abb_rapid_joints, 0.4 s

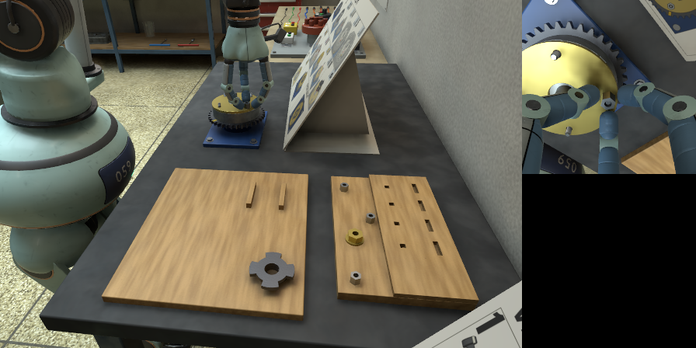R joints -15 11 130 -4 32 94, 327 92 946, -1 -1 -100, 26 -97 0, 19, tips 0 -18 146, 15 9 147, -15 9 147. Torso joints 282. Base. Camera 443 -610 1246, -11 82 -57, 99 11 -3
MoveAbsJ [-15.4,10.9,130.4,-4.0,32.2,93.7], vmax, fine, tool0;
g_MoveTo 19.0;
Set_thumb [0.0,-17.9,146.4];
Set_index [14.9,8.6,146.9];
Set_middle [-15.1,8.6,146.8];
Set_torso [282.0];
Set_base [0.0,0.0,0.0];

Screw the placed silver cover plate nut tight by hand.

MoveAbsJ [-15.2,11.0,130.6,-3.8,31.7,77.9], vmax, fine, tool0;
g_MoveTo 8.1;
Set_thumb [0.0,-12.9,146.4];
Set_index [9.9,5.6,146.9];
Set_middle [-10.1,5.6,146.8];
Set_base [0.1,0.0,0.0];
